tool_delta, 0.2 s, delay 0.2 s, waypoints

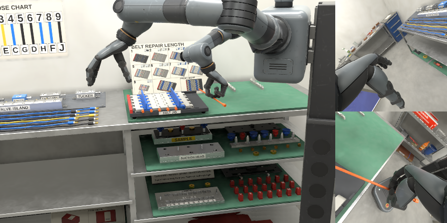R 185 494 1679, -21 98 1, 97 21 16, 0, tips 17 36 108, 24 52 109, 6 44 70, -13 41 63. L -195 296 1262, 0 100 0, 100 0 4, 96, tips 17 13 122, 29 -106 123, 6 -107 125, -18 -107 121. Base. Camera 598, -1 31 95, 100 3 0

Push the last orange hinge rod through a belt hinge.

R425437520506502519500t500501499i500499499m500500500r500500500 L500500500 B500500500
